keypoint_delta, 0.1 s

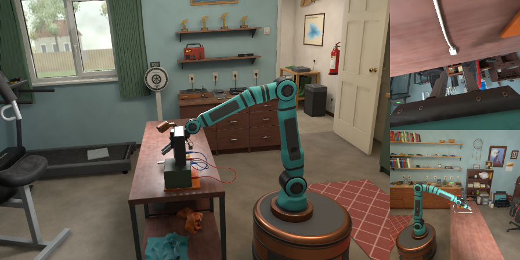R -216 663 1662, -79 61 -10, 12 0 -99, 36. Base. Camera 734, -2 31 95, 100 5 0

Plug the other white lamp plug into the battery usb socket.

R499504499 B500500500
